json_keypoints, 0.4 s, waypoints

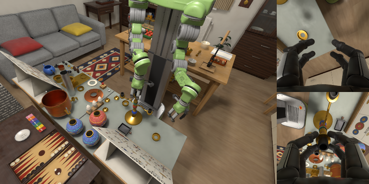R 488 117 269, 1 -1 -100, 95 30 0, 20, tips 19 -17 145, 18 19 146, -18 17 146, -18 -16 145. L 413 390 183, 0 0 -100, -86 52 0, 42, tips 18 29 146, 18 -29 147, -18 -29 147, -18 29 147. Base. Camera 973 398 883, -60 -34 -72, -57 82 10
{"right": {"points": [487.7, 119.1, 389.3, 469.2, 111.4, 269.3, 507.7, 123.5, 269.4], "thumb": [19.1, -17.3, 145.2], "index": [18.4, 19.0, 146.0], "middle": [-18.4, 17.5, 145.6], "ring": [-18.4, -15.8, 144.9]}, "left": {"points": [413.3, 390.6, 303.2, 387.1, 406.1, 183.1, 439.9, 374.1, 183.3], "thumb": [18.4, 29.2, 146.3], "index": [18.4, -28.6, 146.5], "middle": [-18.4, -28.6, 146.5], "ring": [-18.4, 28.6, 146.5]}, "base": [0.0, 0.0, 0.000]}

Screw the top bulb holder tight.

{"right": {"points": [486.7, 119.3, 389.8, 461.8, 106.4, 269.9, 511.8, 130.0, 269.7], "thumb": [19.1, -25.1, 146.3], "index": [18.4, 27.5, 146.0], "middle": [-18.4, 27.1, 145.8], "ring": [-18.4, -26.6, 145.9]}, "left": {"points": [413.4, 391.3, 302.9, 387.1, 406.9, 182.8, 440.0, 374.8, 183.0], "thumb": [18.4, 29.4, 146.4], "index": [18.4, -28.9, 146.6], "middle": [-18.4, -28.9, 146.6], "ring": [-18.4, 28.9, 146.6]}, "base": [0.1, 0.5, 0.000]}
